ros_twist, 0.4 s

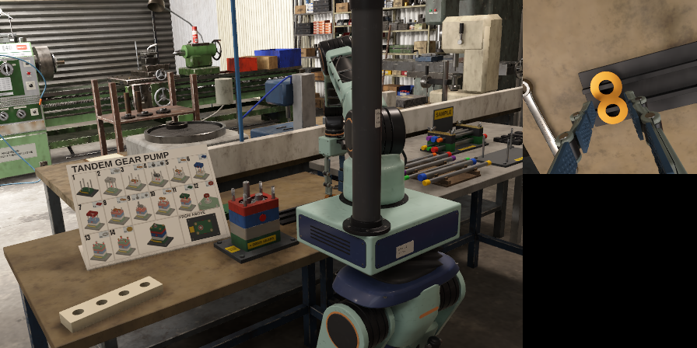R 546 -357 62, 0 0 -100, 3 100 0, 45. Base. Camera -723 800 608, 80 -54 -27, -57 -82 -5

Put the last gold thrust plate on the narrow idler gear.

twist: {linear: {x: -0.002, y: 0.001, z: -0.052}, angular: {x: 0.00, y: 0.00, z: -0.02}}
gripper: {position: 0.056}
cmd_vel: {linear: {x: 0.000, y: 0.000}, angular: {z: 0.000}}
